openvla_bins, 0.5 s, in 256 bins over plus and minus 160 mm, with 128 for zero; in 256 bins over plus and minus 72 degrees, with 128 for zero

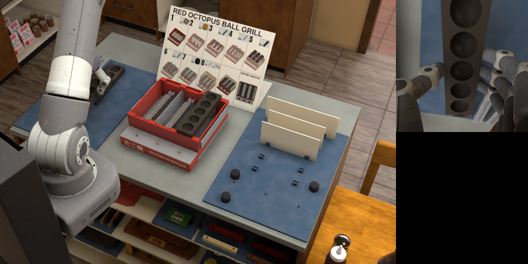R -384 -154 1795, 0 69 72, -96 -19 19, 52, tips 0 -38 175, 30 37 178, 0 37 178, -30 37 178. Base. Camera 2146, -1 -70 -72

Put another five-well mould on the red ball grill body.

231 135 103 128 135 135 62 128 128 128 128 128 128 128 128 128 128 128 128 128 128 128
